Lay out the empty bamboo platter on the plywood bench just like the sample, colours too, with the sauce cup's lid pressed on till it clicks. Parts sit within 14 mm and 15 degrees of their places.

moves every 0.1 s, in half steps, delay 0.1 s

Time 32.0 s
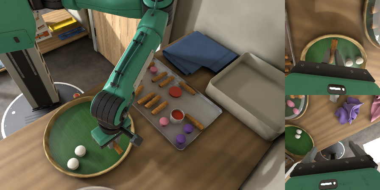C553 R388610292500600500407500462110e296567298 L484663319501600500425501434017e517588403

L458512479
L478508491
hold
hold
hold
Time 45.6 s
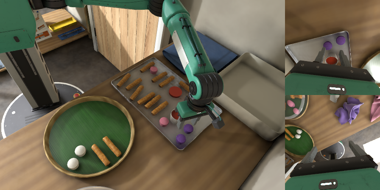C553 R388610292500600500407500462110e296567297 L552663340499600500404499472048e523590427

hold
hold
hold
hold
hold
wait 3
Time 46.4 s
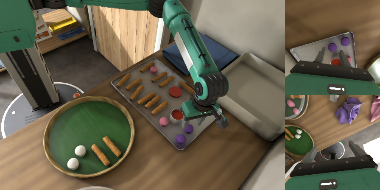C553 R388610292500600500407500462110e296567297 L555664340500600500403500475048e523591427

L498510501
L498522501
L498530501
L496530501500500500497
L496526501500500500496
L498522501
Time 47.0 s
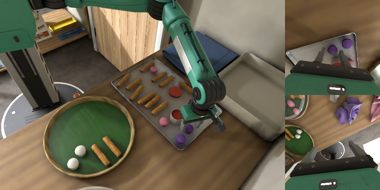C553 R388610292500600500407500462110e296567297 L555670340500600500403500475048e523593426

L498516501
L498508501
L498502501
L499498503500500500497
hold
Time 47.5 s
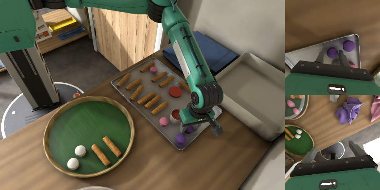C553 R388610292500600500407500462110e296567297 L555674340500600500403500475040e523595425

L496496501499500498497
hold
L498498501500500500497
hold
hold
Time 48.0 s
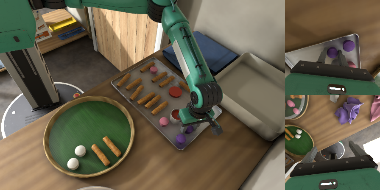C553 R388610292500600500407500462110e296567297 L555674340500600500403500475036e523595425

hold
hold
hold
L499486503
L496470501
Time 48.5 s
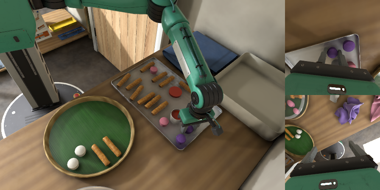C553 R388610292500600500407500462110e296567297 L555674340500600500403500475035e523595425

L494450500e498480501
L484438502e500474506
L451442501
L415458500
L392476498
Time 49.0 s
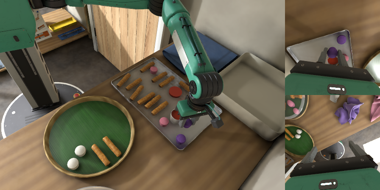C553 R388610292500600500407500462110e296567297 L546661340500600500403500475035e524590429

L384488499
L382496500e499492498
L382500500
L384500499
L384504499503500501500
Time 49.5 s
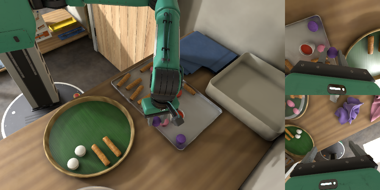C553 R388610292500600500407500462110e296567297 L519660340500600499403500475035e524589431

L382508500
L384510499e495494465
L395514499500500500500
L410518500
L432522500
